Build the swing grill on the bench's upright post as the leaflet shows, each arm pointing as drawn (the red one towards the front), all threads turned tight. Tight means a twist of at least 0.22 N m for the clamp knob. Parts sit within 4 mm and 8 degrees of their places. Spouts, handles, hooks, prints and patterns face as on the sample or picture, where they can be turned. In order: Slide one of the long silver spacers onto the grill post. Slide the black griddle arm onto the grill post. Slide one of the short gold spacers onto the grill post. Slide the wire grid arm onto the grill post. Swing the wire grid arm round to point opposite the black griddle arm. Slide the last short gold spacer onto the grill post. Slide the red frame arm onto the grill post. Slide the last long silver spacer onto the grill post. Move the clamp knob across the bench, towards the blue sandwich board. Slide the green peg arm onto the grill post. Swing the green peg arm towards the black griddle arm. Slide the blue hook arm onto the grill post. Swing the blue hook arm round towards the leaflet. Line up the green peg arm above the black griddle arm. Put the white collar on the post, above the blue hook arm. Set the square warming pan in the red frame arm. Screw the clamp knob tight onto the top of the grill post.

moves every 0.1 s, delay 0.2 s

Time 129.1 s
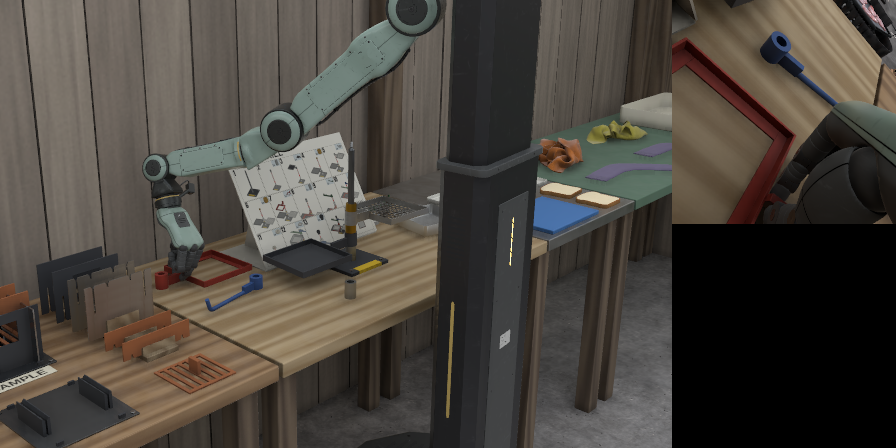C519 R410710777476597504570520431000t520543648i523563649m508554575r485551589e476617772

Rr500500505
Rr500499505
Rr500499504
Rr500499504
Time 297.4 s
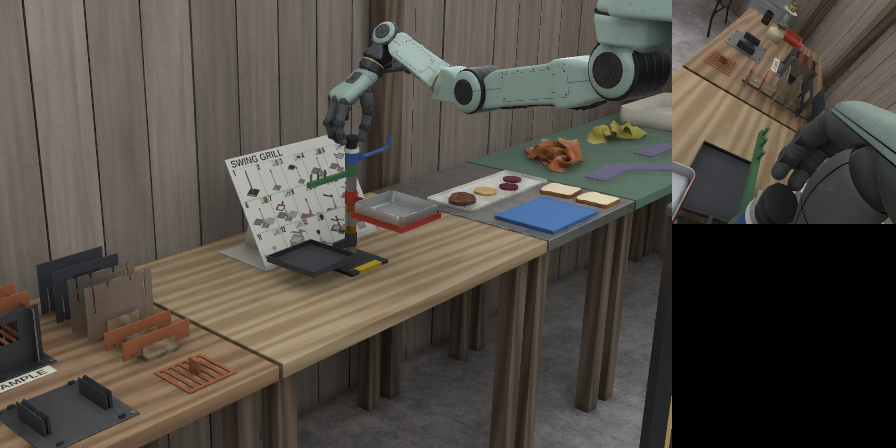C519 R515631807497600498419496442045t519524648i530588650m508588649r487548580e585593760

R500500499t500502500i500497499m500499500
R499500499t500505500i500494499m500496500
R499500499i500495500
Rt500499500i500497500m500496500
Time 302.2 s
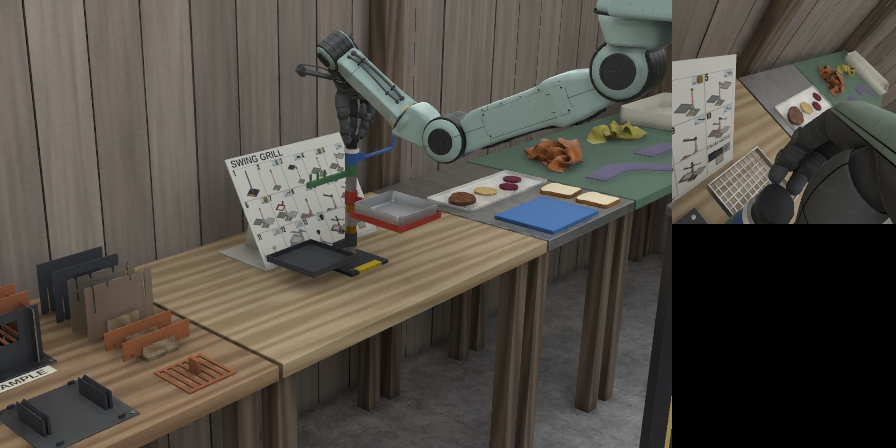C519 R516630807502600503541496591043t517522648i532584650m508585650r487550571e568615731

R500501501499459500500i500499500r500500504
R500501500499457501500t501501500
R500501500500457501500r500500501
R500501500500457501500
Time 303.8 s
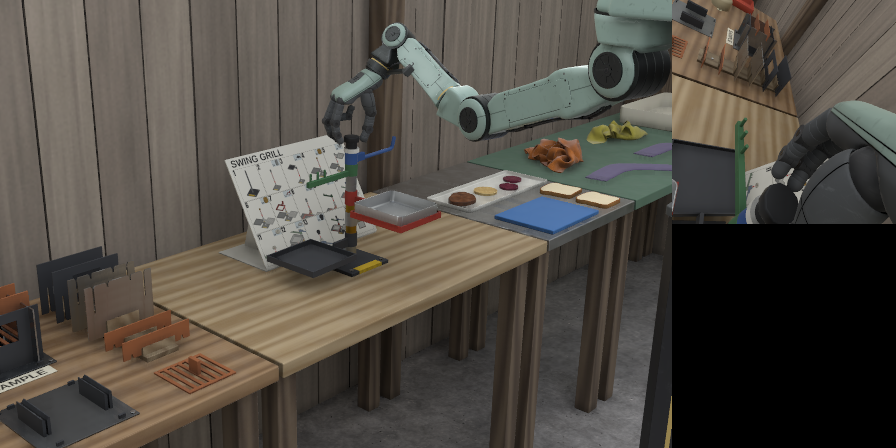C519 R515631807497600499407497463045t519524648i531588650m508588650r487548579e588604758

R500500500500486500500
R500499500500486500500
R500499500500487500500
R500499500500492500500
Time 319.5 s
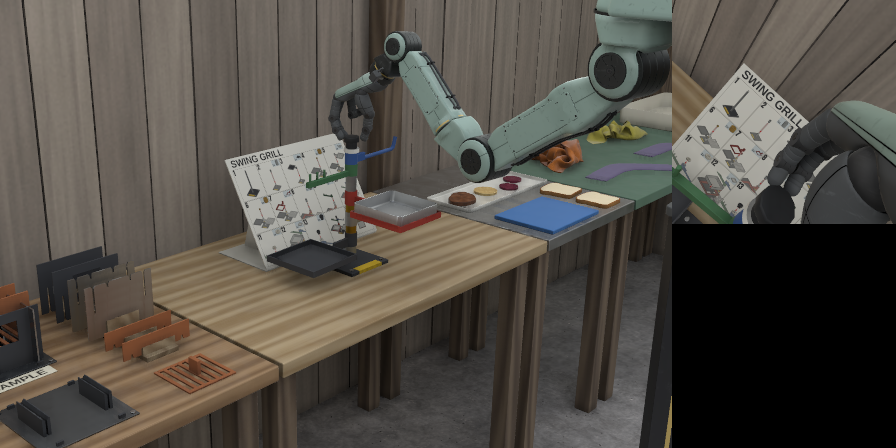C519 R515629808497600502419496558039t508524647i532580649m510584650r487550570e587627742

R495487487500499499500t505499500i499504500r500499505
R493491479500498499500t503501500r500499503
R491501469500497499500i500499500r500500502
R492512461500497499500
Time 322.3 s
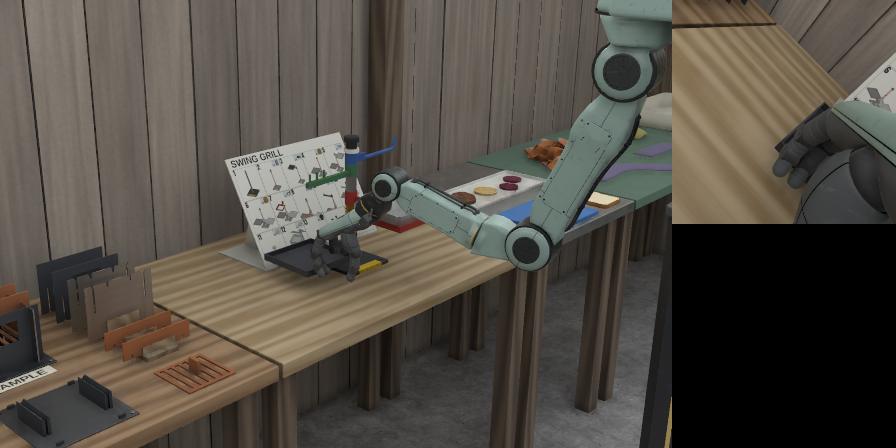C519 R505699751499600501413499550051t519521648i531591650m508591650r487549580e607661698

hold
hold
Rm500502500
hold
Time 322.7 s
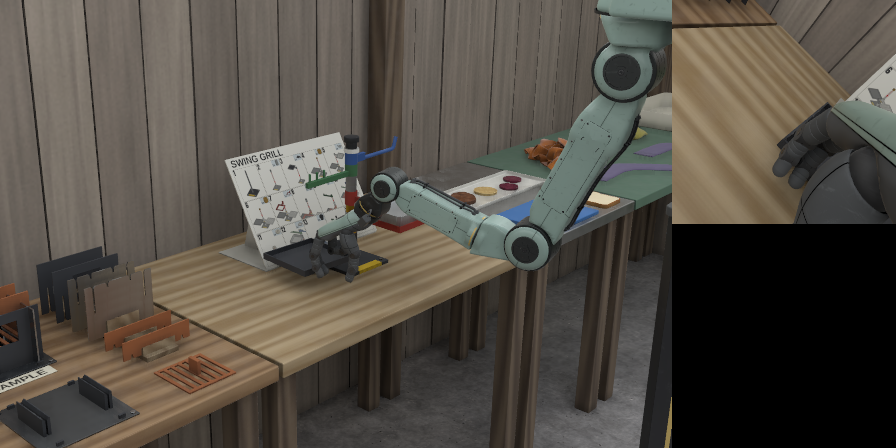C519 R505700751500600501413499550051t519521648i531591650m508591650r487549580e607661698

hold
R500497500
R500495501
R498492502m500499500
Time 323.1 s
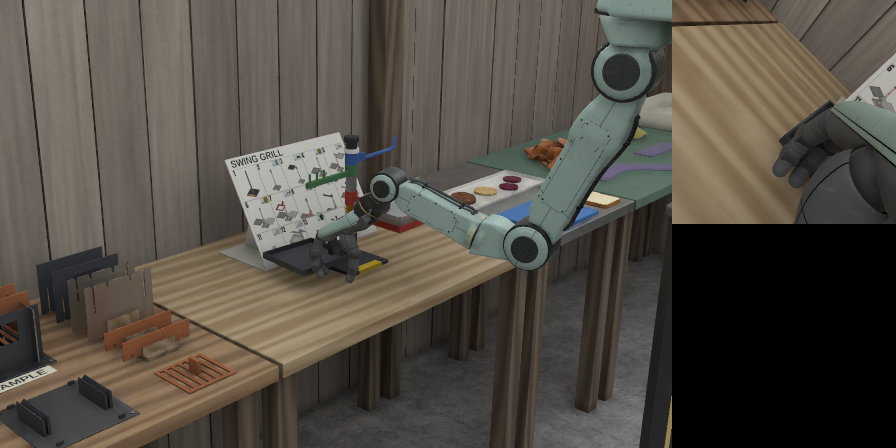C519 R505700752500600500413500550052t519521648i531591650m508592650r487549580e606661698

R497489504
R494488508500503500500
R491490512500505500500
R489495515500506500500
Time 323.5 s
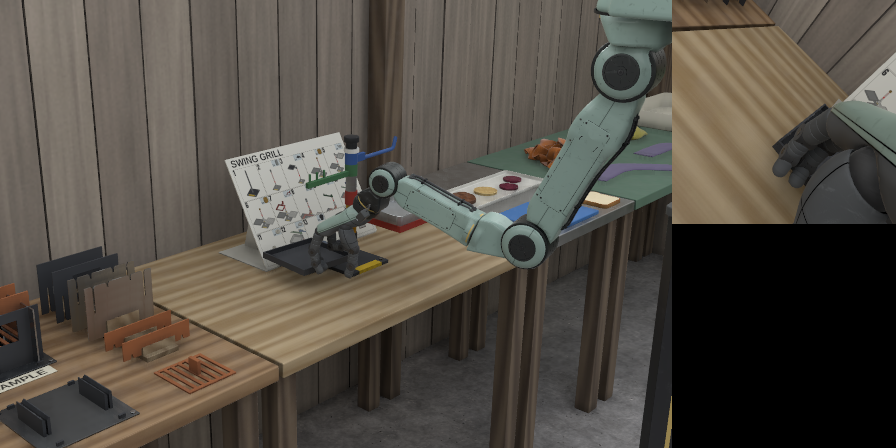C519 R504696753500600500414500550052t519521648i531591650m508592650r487549580e604660700

R489501516500506500500
R491505513500505500500
R495508508500504500500
R498508503
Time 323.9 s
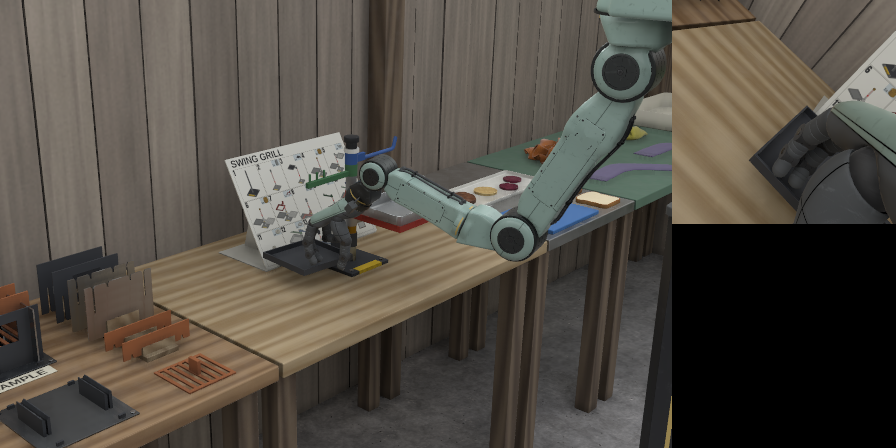C519 R500694759500600500418500557052t519521648i531591650m508592650r487549580e600657703

R501506499
R503504497
R504502497
R505500497
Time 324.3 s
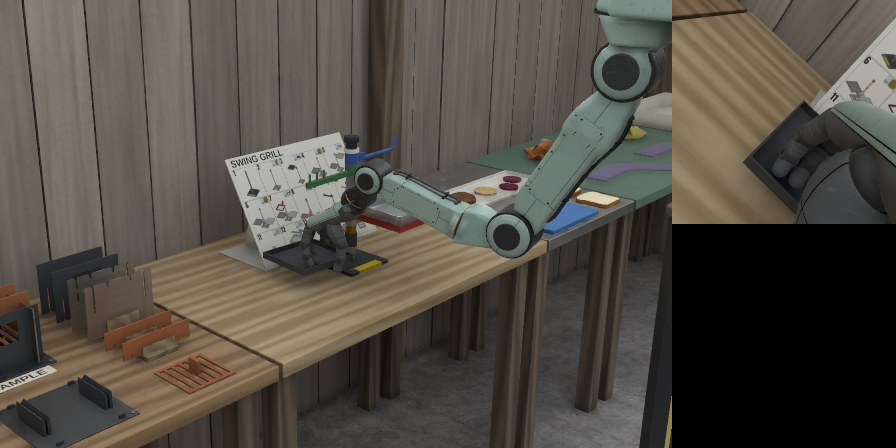C519 R499698761500600500420500560052t519521648i531591650m508592650r487549580e599657703

R505500497
R504500498
R504500498
R504500498
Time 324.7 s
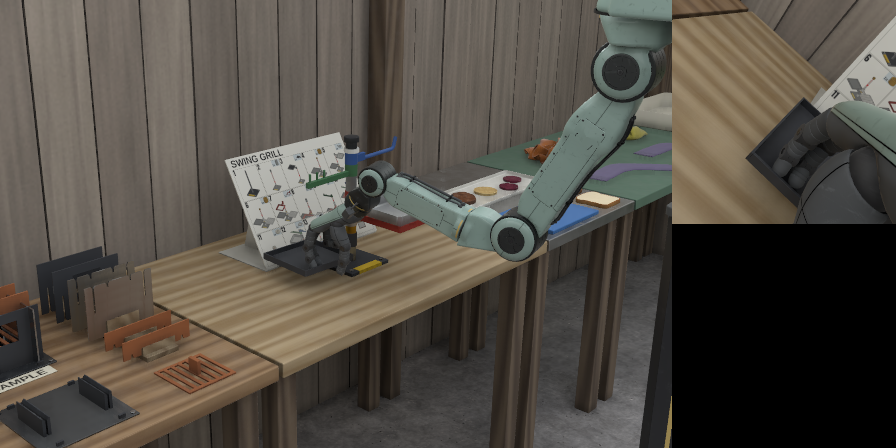C519 R501698759500600500420500560052t519521648i531592650m508592650r487549580e600658702

R504500498
hold
R501500499
hold
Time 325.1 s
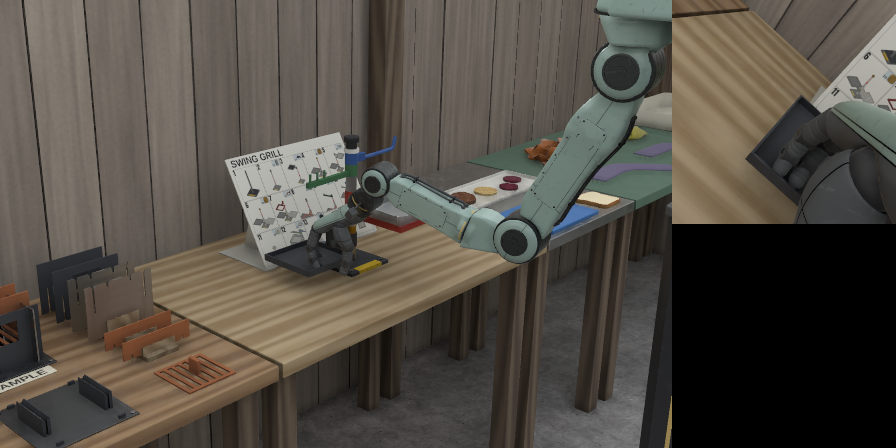C519 R503698759500600500420500560052t519521648i531592650m508592650r487549580e602659701

hold
hold
R499498501
R498495501
R496490500
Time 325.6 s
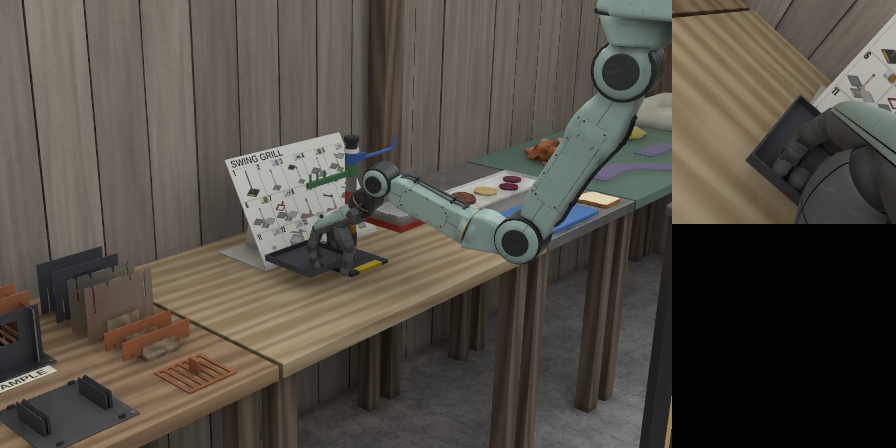C519 R503698758500600500420500560052t519521648i531592650m508592650r487549580e602658701

R494484499
R489476496501501500500
R483470493501502499500
R477464493501502499500
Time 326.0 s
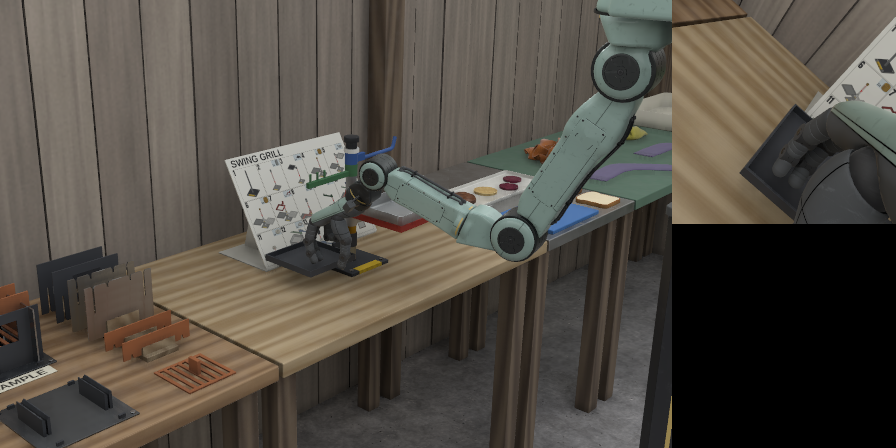C519 R500691758500600500420499560052t519521648i531592650m508592650r487549580e599657702

R473461495501502499500
R473459500500503499500
R474458506500503500500
R478458514500503500500
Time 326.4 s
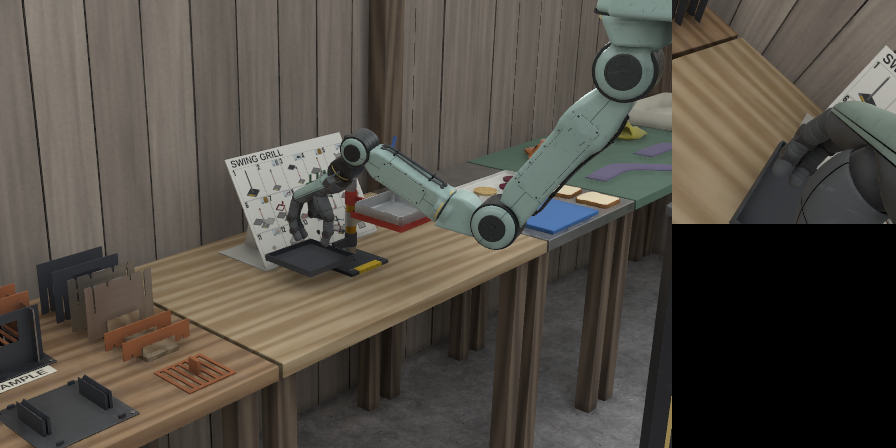C519 R488674756501600501423500564052t519521648i531592650m508592650r487549580e586649705

R482460520500504500500
R489465525500504501500
R497472528499504501500
R504482529499503501500
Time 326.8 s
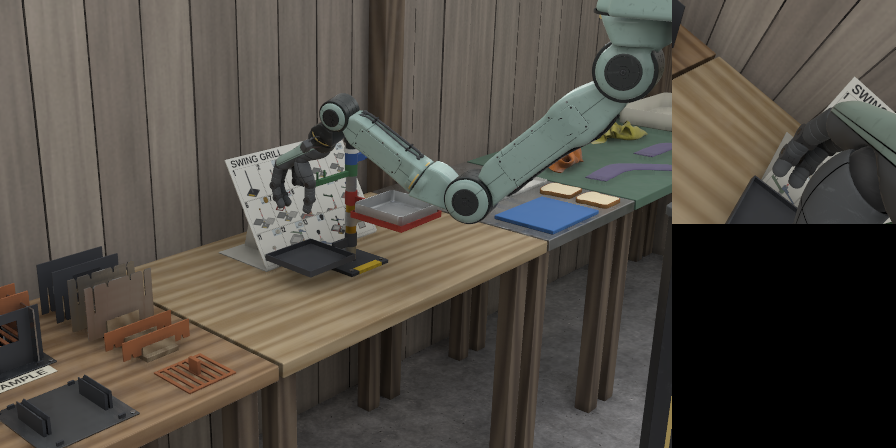C519 R481658763501600501426500567052t519521648i531592650m508592650r487549580e576639710

R510491528500502501500
R513499524
R514502521
R512503518
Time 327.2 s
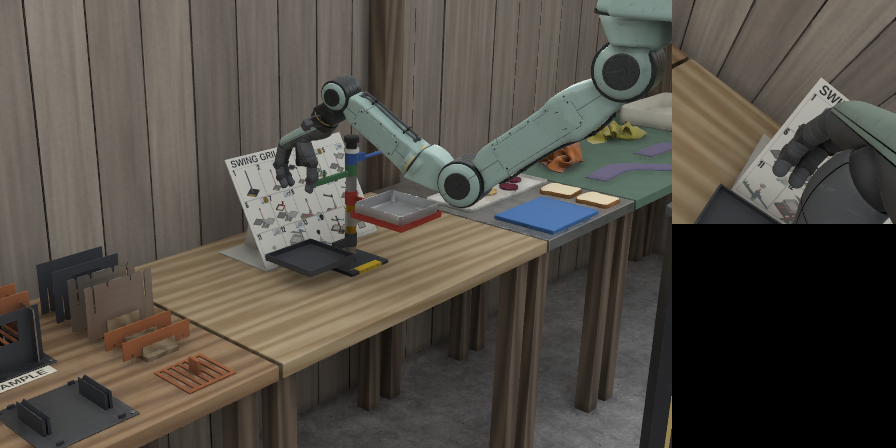C519 R484651775500600500429500570052t519521648i531592650m508592650r487549580e574633717

R509502516
R505502513
R501501509
R498500506
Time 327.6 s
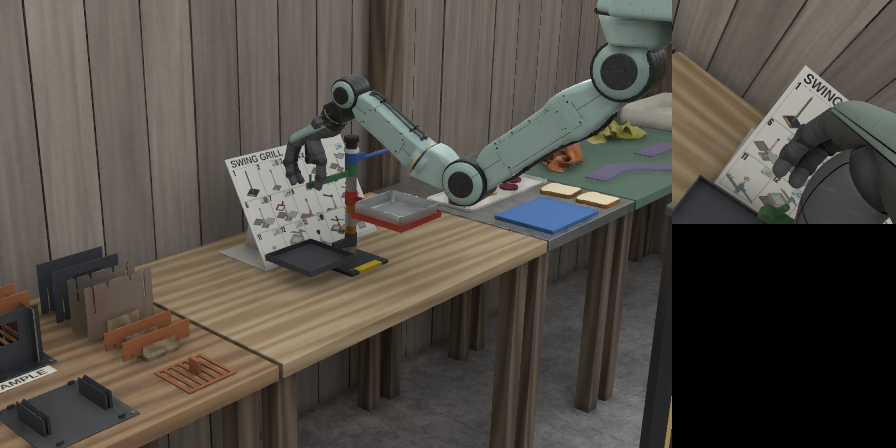C519 R489653784500600500429500570052t519521648i531592650m508592650r487549580e577633722

R496499504
R496499503
R497500503t501500500
R498501502
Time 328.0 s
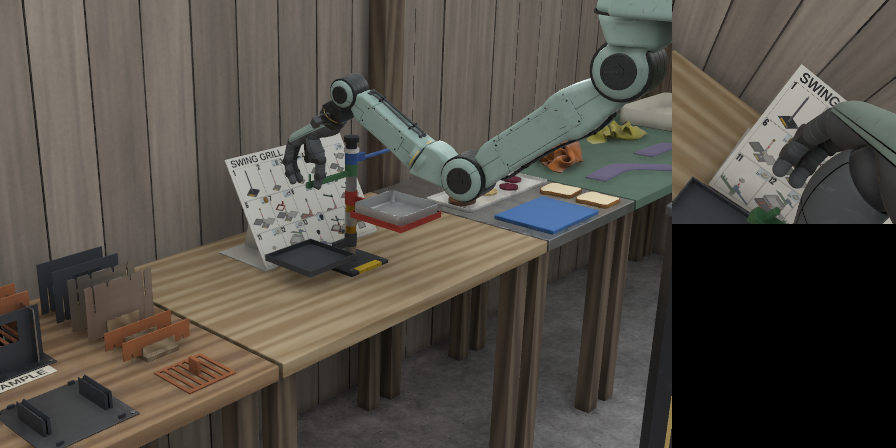C519 R487652786500600500429500570052t519520648i531592650m508592650r487549580e576632723

R498500501
R498499501
hold
Rt501501501
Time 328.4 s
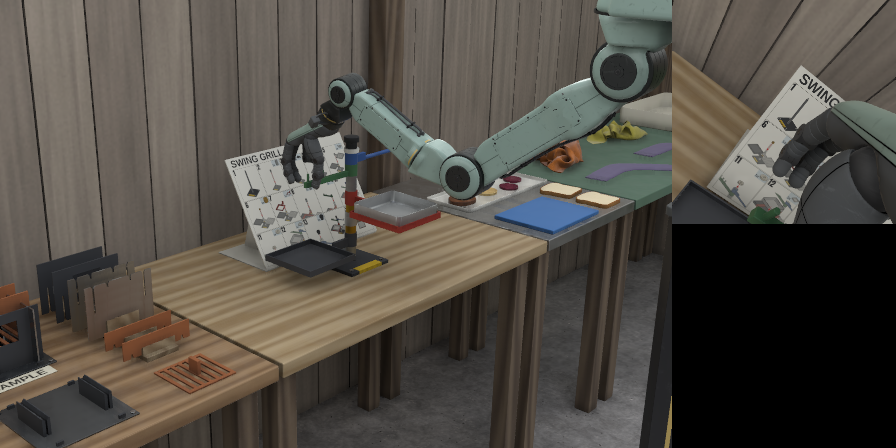C519 R486653787500600500429500570052t519520648i531592650m508592650r487549580e575631724

R500500500
Rt500501500
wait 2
R501499499
R502496498
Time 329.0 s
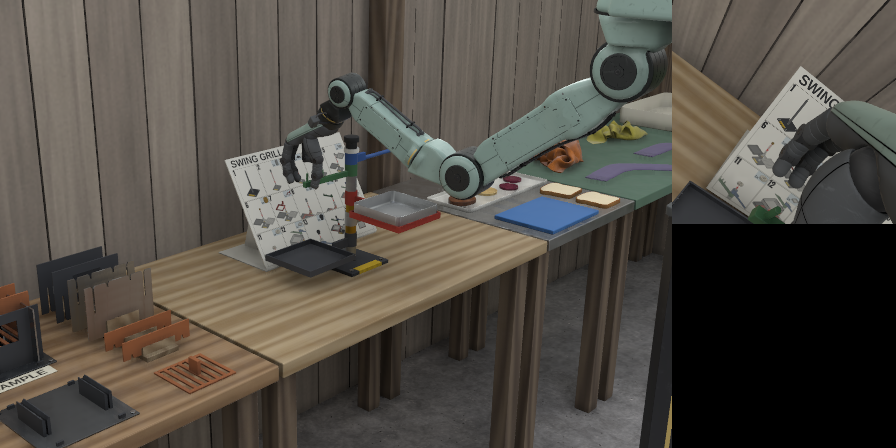C519 R486653787500600501429500570052t520521649i531592650m508592650r487549580e575631724

R503490497
R504485497
R507478496
R510471496
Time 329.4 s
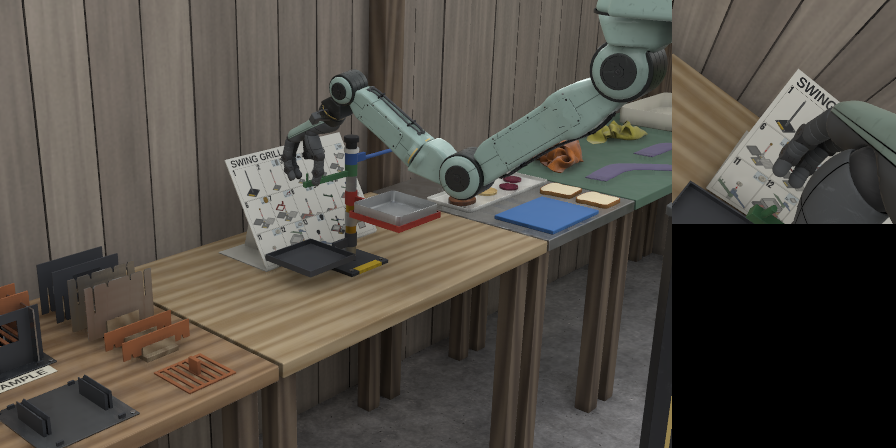C519 R487650786500600501429499570051t520521649i531592650m508592650r487549580e575631724

R515466496
R520465497
R525466500499501499500
R529468503499502499500
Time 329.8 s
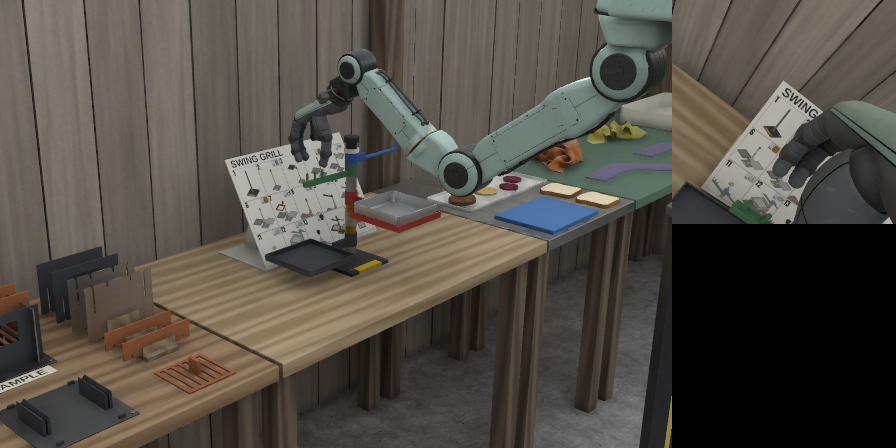C519 R493636784499600501429499570051t520521649i531592650m508592650r487549580e575630725

R533471508500503500500
R536475512500504500500
R537480516500504500500
R537485520500504499500
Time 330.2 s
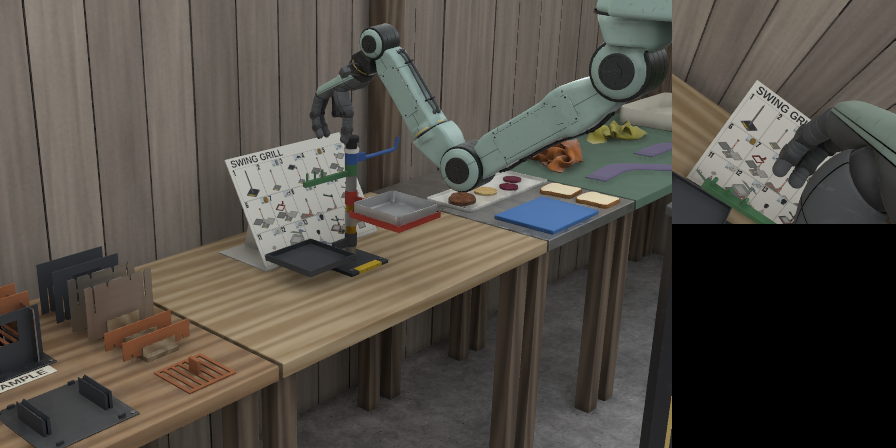C519 R508622786499600501432498573051t520521649i531592650m508592650r487549580e577628730

R536491522500504499500
R533494522500504500500
R529497519500504500500
R524498516500503499500
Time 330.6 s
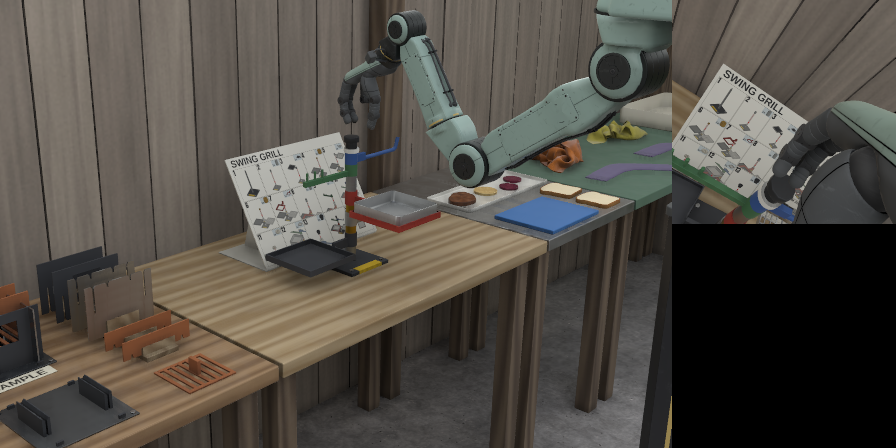C519 R522617794499600502436498577051t520521649i531592650m508592650r487549580e582628735

R516499511500502499500
R510499507
hold
R501500501
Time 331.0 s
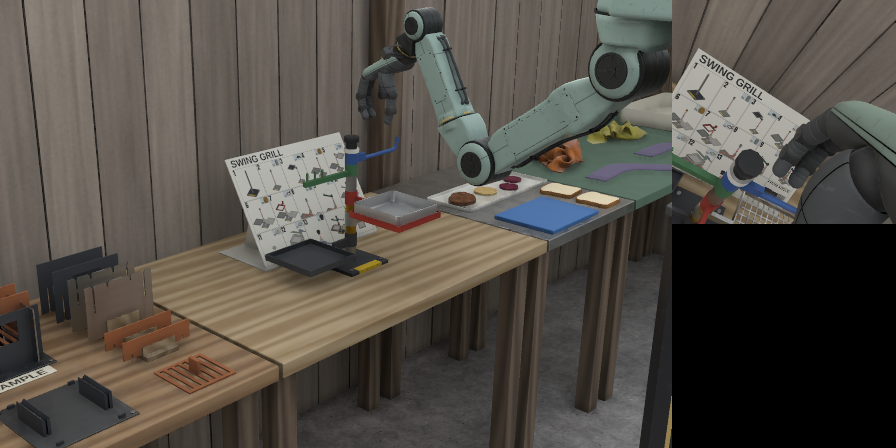C519 R532616800499600502439498579051t520521649i531592650m508592650r487549580e587629740

hold
hold
hold
hold
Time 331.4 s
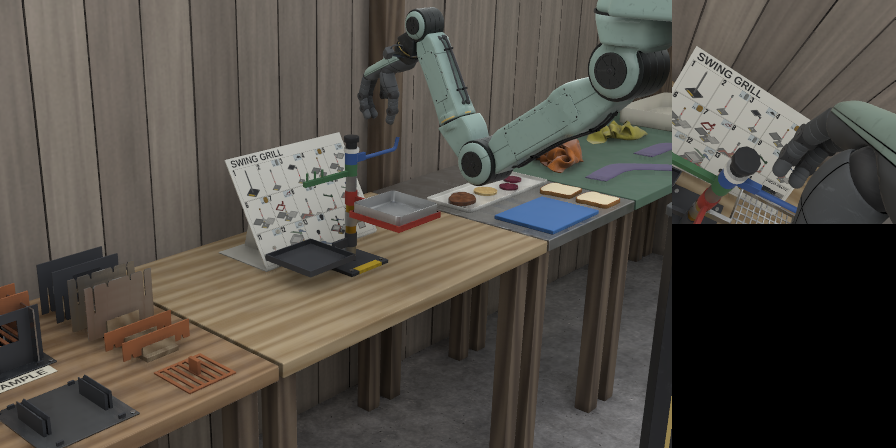C519 R532616801499600502439498579051t520521649i531592650m508592650r487549580e588629740

hold
hold
hold
hold
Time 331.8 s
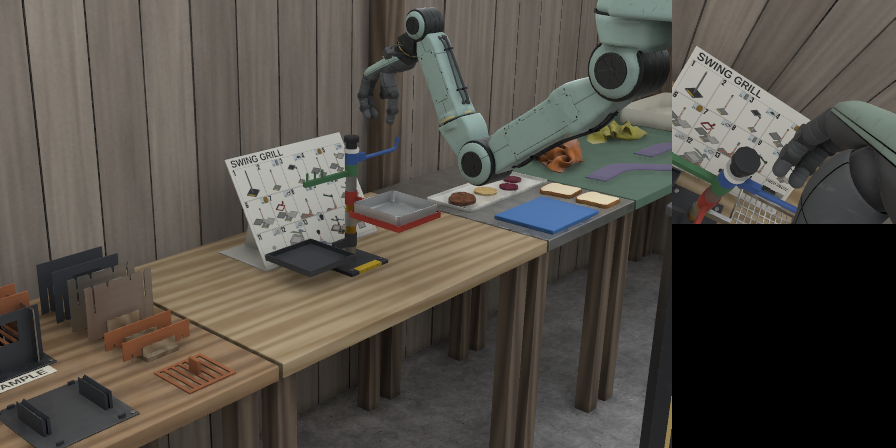C519 R532616801499600502439498579051t520521649i531592650m508592650r487549580e588628740

done
